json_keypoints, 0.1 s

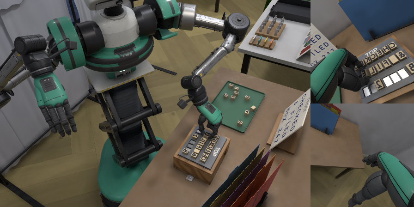R 351 -301 366, 1 0 -100, 100 0 1, 96, tips 15 -12 123, 21 106 124, 4 106 125, -13 107 122, -28 104 102. L 455 156 105, 2 -13 -99, -87 -49 4, 6, tips 16 -32 124, 16 -62 125, 7 -45 63, -11 -43 56, -22 -42 51. Base. Camera 983 -316 954, -64 31 -70, 48 88 -5
{"right": {"points": [350.3, -301.3, 485.8, 293.0, -301.2, 365.5, 409.0, -301.6, 366.1], "thumb": [15.0, -12.1, 123.1], "index": [21.1, 105.7, 124.2], "middle": [4.0, 106.3, 125.3], "ring": [-12.5, 106.7, 121.6], "little": [-28.1, 104.4, 102.2]}, "left": {"points": [452.2, 171.2, 223.7, 443.4, 149.8, 105.2, 466.3, 162.7, 104.1], "thumb": [16.1, -32.2, 124.2], "index": [15.8, -61.9, 125.1], "middle": [6.8, -45.2, 62.9], "ring": [-10.6, -42.8, 55.6], "little": [-22.2, -42.2, 50.6]}, "base": [0.0, 0.0, 0.000]}

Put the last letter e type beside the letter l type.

{"right": {"points": [351.3, -301.4, 485.7, 293.8, -301.3, 365.4, 409.8, -301.7, 366.0], "thumb": [14.9, -12.0, 123.1], "index": [21.1, 105.6, 124.3], "middle": [3.9, 106.3, 125.3], "ring": [-12.6, 106.7, 121.6]}, "left": {"points": [449.8, 155.8, 222.1, 446.1, 148.3, 102.0, 463.4, 158.3, 102.5], "thumb": [17.2, -45.7, 120.1], "index": [17.6, -49.4, 121.1], "middle": [6.8, -45.2, 62.8], "ring": [-10.8, -43.0, 55.3], "little": [-21.9, -42.2, 50.6]}, "base": [0.1, 0.1, 0.000]}
